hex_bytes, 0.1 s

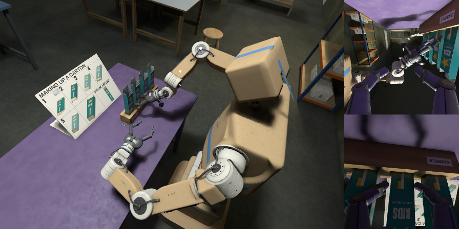R -110 867 814, -71 65 27, -35 0 -94, 52, tips 0 -35 146, 0 34 146. L -52 808 586, 44 0 90, -90 0 44, 54, tips 0 36 146, 0 -35 147. Base. Camera 961, 8 77 64, 99 -10 0

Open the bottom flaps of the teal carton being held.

80180682C800800800B9980080C7F7800800800800800800800800800914800800800800800800800800800
